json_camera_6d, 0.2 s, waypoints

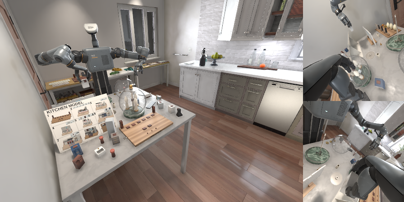R -541 -170 1014, 5 89 45, 69 -36 63, 41, tips 16 17 124, 26 74 125, 6 74 124, -14 42 57. L -126 -280 1280, 5 90 44, 60 -38 70, 66, tips 16 -6 124, 27 -88 125, 6 -88 125, -13 -40 67. Base. Camera 1524, -5 -89 -45
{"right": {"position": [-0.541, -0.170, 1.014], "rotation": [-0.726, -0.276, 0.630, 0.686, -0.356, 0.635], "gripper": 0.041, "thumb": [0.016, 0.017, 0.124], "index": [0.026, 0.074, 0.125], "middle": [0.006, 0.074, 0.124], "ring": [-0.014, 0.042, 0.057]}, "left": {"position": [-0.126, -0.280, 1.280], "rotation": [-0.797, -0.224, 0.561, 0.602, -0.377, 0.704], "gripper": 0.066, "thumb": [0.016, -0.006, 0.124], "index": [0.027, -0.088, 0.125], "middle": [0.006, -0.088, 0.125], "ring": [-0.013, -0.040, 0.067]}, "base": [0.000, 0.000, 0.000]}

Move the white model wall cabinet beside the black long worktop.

{"right": {"position": [-0.541, -0.170, 1.014], "rotation": [-0.725, -0.277, 0.630, 0.687, -0.355, 0.634], "gripper": 0.026, "thumb": [0.018, 0.036, 0.120], "index": [0.025, 0.064, 0.124], "middle": [0.006, 0.065, 0.122], "ring": [-0.013, 0.042, 0.058]}, "left": {"position": [-0.125, -0.280, 1.280], "rotation": [-0.797, -0.224, 0.561, 0.602, -0.377, 0.704], "gripper": 0.066, "thumb": [0.016, -0.005, 0.124], "index": [0.027, -0.088, 0.125], "middle": [0.006, -0.088, 0.125], "ring": [-0.013, -0.040, 0.066]}, "base": [-0.001, 0.000, 0.025]}
